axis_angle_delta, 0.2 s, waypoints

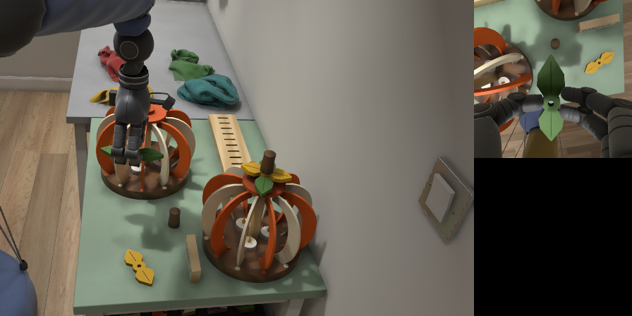R 601 -266 192, 1 0 -100, -26 -96 0, 23, tips 0 -25 158, 15 20 160, -15 20 160. Base. Camera 580 -1170 830, 23 79 -57, 97 -19 13

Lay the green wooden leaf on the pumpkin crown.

position: 1.9 4.7 2.0; rotation: 0.00 0.00 1.00 25.0; gripper: 0.8; thumb: 0.0 0.8 -0.4; index: 0.0 -0.7 -0.3; middle: 0.0 -0.9 -0.4
base: 0.0 0.0 0.0
